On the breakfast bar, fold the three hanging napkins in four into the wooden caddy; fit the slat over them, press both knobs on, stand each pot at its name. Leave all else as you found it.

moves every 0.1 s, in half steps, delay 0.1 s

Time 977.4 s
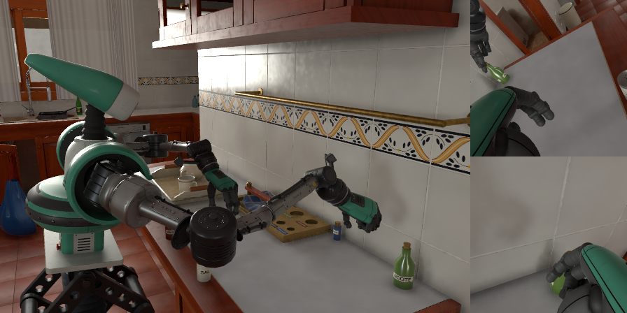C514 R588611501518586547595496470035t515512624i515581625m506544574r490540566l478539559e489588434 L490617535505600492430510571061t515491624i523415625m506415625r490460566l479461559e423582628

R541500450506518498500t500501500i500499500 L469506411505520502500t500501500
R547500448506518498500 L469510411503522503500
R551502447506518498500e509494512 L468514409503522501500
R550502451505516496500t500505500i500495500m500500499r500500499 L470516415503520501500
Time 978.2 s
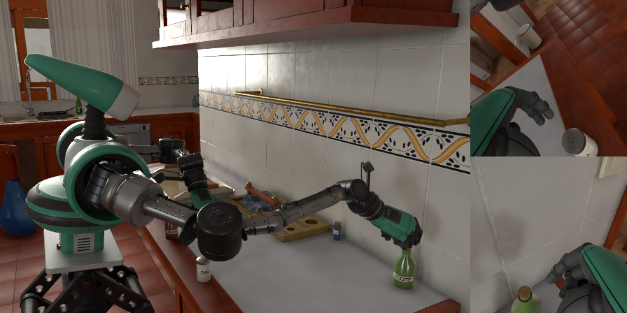C514 R607612483531582548586498449029t515516624i515577625m506544574r490540566l479539560e492587440 L478623502502600497451503587064t515493624i523414625m507414625r490460566l479461559e441582606

R509514507502504499500 L494522485500504500500
R503514509 L497518493
R502508506 L499512498
R501504504
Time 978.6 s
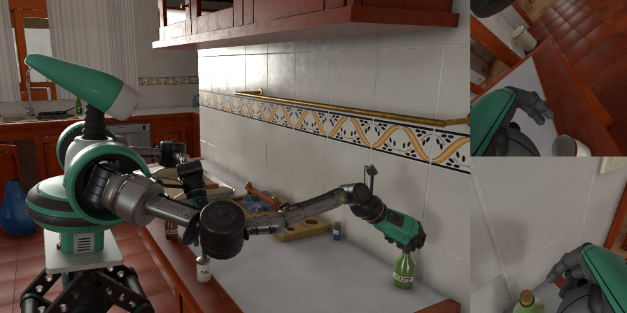C514 R609615484532581548585498447031t515514624i515579625m506544575r490540566l479539560e493588443 L477627499502600498453503588064t514493624i523414625m507413625r490460566l479461559e443585603

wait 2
R498500501
L500500500
R501502502 L500504500e500494500
R503504503t500502500i500499500 L500508500t501499500i500501500
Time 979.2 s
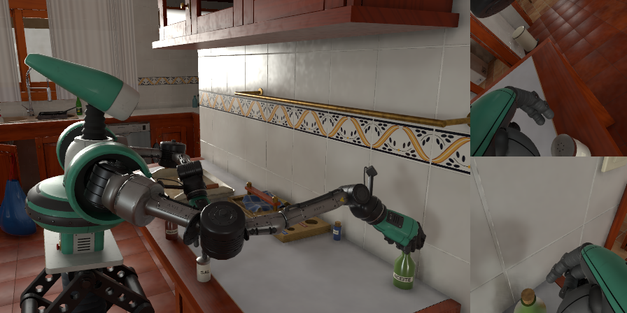C514 R609616485532581548585498447031t515514624i515579625m506544575r490540566l479539560e493588443 L477628499502600497453503588064t514493624i523414625m507413625r490460566l479461559e442585603

R505508507t500501500 L503514501m500501500
R505514509 L503522501t501500500m499500500
R508514510 L503522501t500495500i500503500m500503500r500500499
R509514512 L503522501t500498500i500502500m500502500r500499500
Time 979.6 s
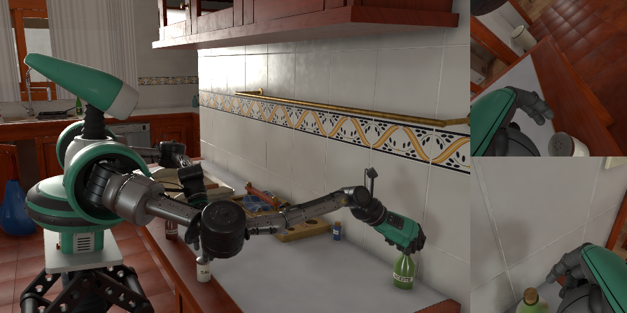C514 R610617486532582548585498447030t515515624i515578625m506544575r490540566l479539560e494589445 L478631499502600497453503588063t515492624i523414625m506414625r490460566l479461559e442585603

R508512510t500505500i500495500m500500499r501500499 L500520500t500495500i500503500m500503500
R505512509t500502500i500498500r501500500 L498518501t499500500i500501500r500500501
R505512507t500505499i500495499 L500516500
R505512507t500510499i501491499m500500497r500500497l500500497 L500516500
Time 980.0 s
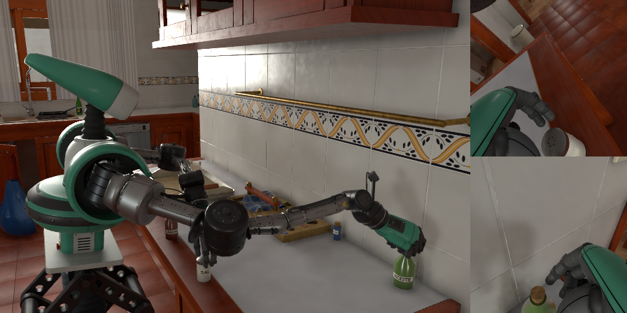C514 R612620488532581548585498447026t515518625i515575625m506544574r490540566l479539560e495589448 L478635500502600497453503588057t515488624i523417625m506417625r490459566l479461559e442588603

R503512507t500501500i500498500m500500501r499500500l501500500 L499514498t500499500i500501500m500501500
R502510506t500504500i500495500m500500499r500500499l500500499 L500512500t501500500i501500500m501500500
R501506502t499496501i499504501m500500502r500500502l500500502 L500508500t501495500i500502500m500502500r500500499
R501502502t500497500 L500506500t500499500i500501500m500501500
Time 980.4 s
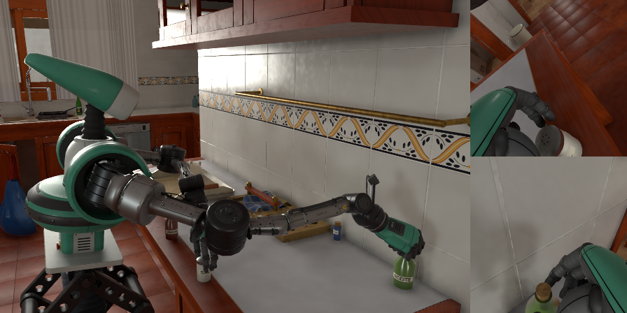C514 R613623490532581548585498447019t515523624i515571625m506543573r490540565l479539559e496590450 L478638499501600497453503588057t515489624i524417625m506417625r490460566l479461559e441589603

hold
R500500500 Lt500502500
hold
Lt500501500
Rt500501500i500498499 Lt500499500
R500496500t500502500 Lt500495500i500502500m500502500
R500494500t500503500i500496500 L500500500t500498500
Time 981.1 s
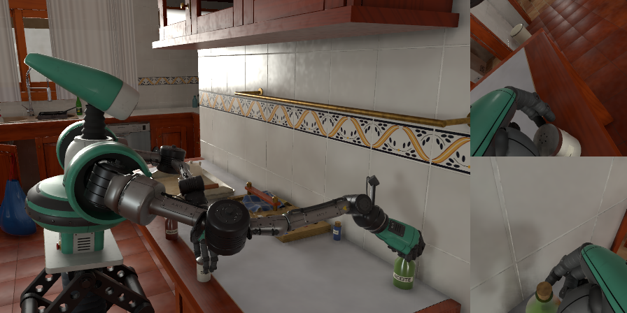C514 R613623490532581548585498447023t515520624i515573626m506544574r490540566l479539560e496590451 L478639499502600497453503588055t515488624i524418625m506418625r490460566l479461559e441590603

Rt500504500i500496500 Lt500495500i500505500m500505500
Rt500504500 Lt500496500i500505500m500505500
Rt500504500i500495500 L500500500t500496500i500505500m500505500
Rt500504500 Lt500496500i500505500m500505500
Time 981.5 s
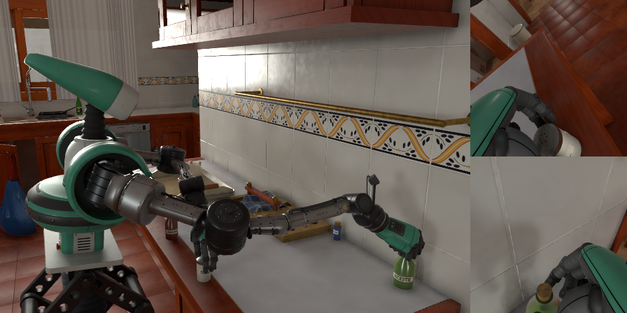C514 R613623490532581548585498447017t515524624i515569625m506544574r490540566l479539560e496590451 L478639499502600497453503588046t515483625i524423625m506423625r490460566l479461559e441590603

Ri500496500 Lt500496500i500505500m500505500
Rt500504500i500495500 Lt500496500i500505500m500505500
Ri500495500 Lt500496500i500505500m500505500
Rt500504500i500501500 Lt500499500i500505500m500505500
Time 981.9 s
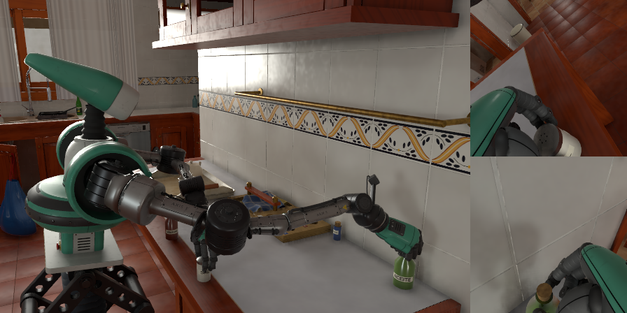C514 R613623490532581548585498447011t515528624i515565626m506544574r490540566l479539560e496590451 L478639499502600497453503588035t515479625i524429625m506429625r490460566l479461559e441590603

Rt499500500i500498499 Lt500496499i500502499m500502499
Rt501509498i502489497m500500499r500500499l500500499 Lt501485497i499505499m500505498r500500498l500499498
Rt501517495i503478493m500500497r500500497l501500497 Lt502475493i499509497m500509496r500500497l500500497
Rt502524491i504474490 Lt502473492i499511497m500511496
